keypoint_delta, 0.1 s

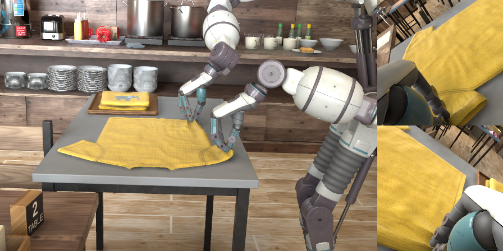R 34 460 1689, 4 100 1, -100 4 -3, 0, tips 21 47 154, 31 63 155, 7 62 153. L 133 449 1348, 2 100 0, 100 -2 3, 0, tips 21 -50 154, 31 -65 155, 4 -59 154. Base. Camera 487, 1 28 96, 100 -5 0

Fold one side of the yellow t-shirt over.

R494491500511500500502501499t505538483i497475488m500492496 L488479499507499500507501501t505463483i498524488m503510495 B500500500
